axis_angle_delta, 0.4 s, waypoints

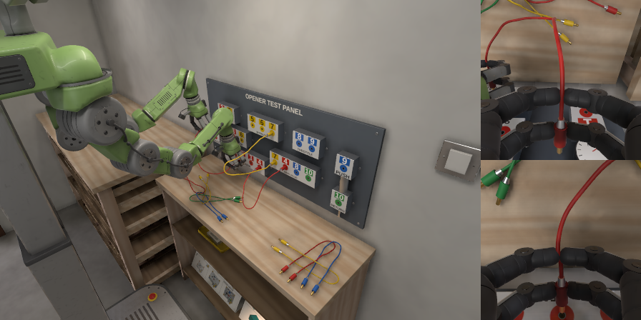R 624 -19 107, 17 0 -99, -2 100 0, 0, tips 19 -8 130, 18 7 130, -18 12 130, -18 -11 130. L 582 128 253, 22 0 -97, -2 100 0, 0, tips 18 8 130, 18 -7 130, -18 -11 129, -18 12 129. Base. Camera -58 -906 805, 54 67 -51, 75 -65 -6

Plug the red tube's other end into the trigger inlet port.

right position: 1.2 0.0 0.1; rotation: 0.19 -0.98 0.10 0.1; thumb: 0.0 0.9 -0.6; index: 0.0 -1.5 -1.0; middle: 0.0 -1.4 -0.8; ring: 0.0 1.4 -0.8
left position: 0.0 0.0 0.0; thumb: 0.0 -1.0 -0.6; index: 0.0 1.6 -1.0; middle: 0.0 1.4 -0.8; ring: 0.0 -1.4 -0.8
base: 0.0 0.0 0.0
